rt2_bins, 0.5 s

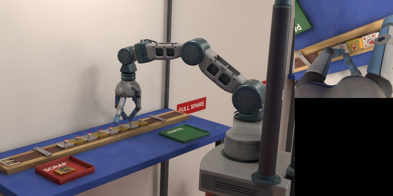R 605 -136 73, 0 0 -100, 99 13 0, 0, tips 0 -9 158, 124 0 138, 0 10 157, -124 0 138. Base. Camera -378 1567 703, 45 -85 -27, -88 -47 2

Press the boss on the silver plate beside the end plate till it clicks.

0 124 115 120 128 128 128 255 128 128 128 128 128 128 128 128 128 128 128 128 128 128 128
